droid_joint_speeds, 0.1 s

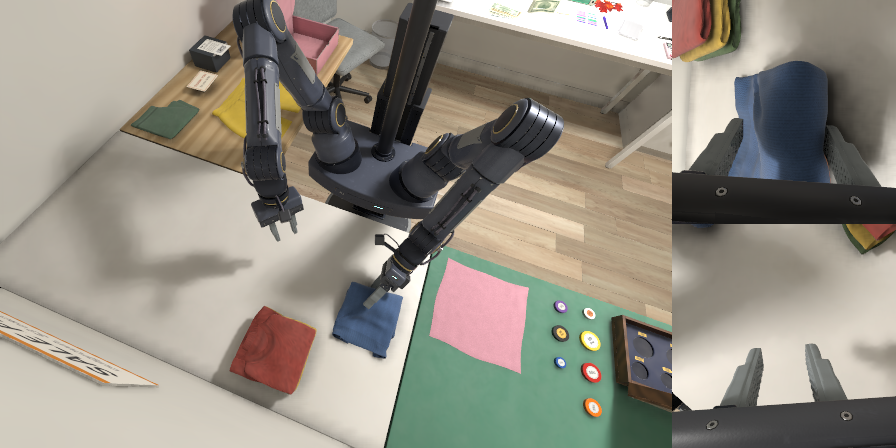R joints -1 20 16 101 -20 54 -28, 466 -132 149, 15 19 -97, 79 -61 0, 38. L joints -9 30 -11 127 -26 -21 -75, 501 137 43, 67 -32 -67, -72 -2 -70, 72. Torso joints 418. Base. Camera 770 96 864, -47 -14 -87, -39 92 6

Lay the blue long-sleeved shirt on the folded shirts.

[0.00, -0.01, 0.00, 0.01, 0.00, 0.00, 0.00, 0.65, 0.00, -0.01, 0.00, 0.01, 0.00, -0.01, 0.00, 0.42, 0.000, 0.000, 0.000, 0.00]
